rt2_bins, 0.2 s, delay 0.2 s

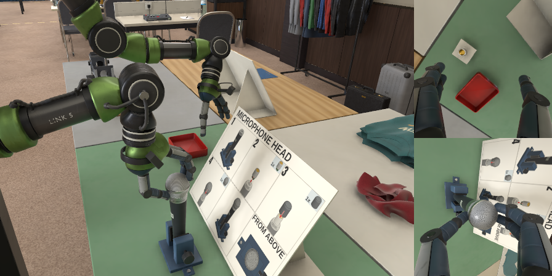R 401 -172 207, 50 22 -84, 77 33 55, 43, tips 0 -32 145, 12 28 146, -12 28 146. L 584 232 145, 13 -9 -99, -68 -73 -2, 126, tips 0 75 145, 12 -74 147, -12 -74 147. Base. Camera 333 -773 632, 19 86 -46, 98 -21 1

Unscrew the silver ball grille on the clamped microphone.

0 129 128 128 129 128 218 198 128 128 128 128 128 128 128 128 128 128 128 128 128 128 128 0 128 128 128 128 128 128 128 128 128 128 128 128
